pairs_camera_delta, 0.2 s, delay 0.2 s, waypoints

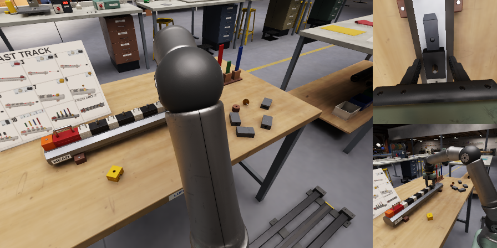R -65 -84 712, 0 75 66, 51 56 -65, 55. Base. Head -30 41. Camera 1331, 0 -76 -66

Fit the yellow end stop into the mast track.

position x=-1 y=-6 z=-5 rotation rx=-0.3 ry=-0.4 rz=+0.0 grip=+1 | base forward=+0 left=+0 turn_left=+0.0
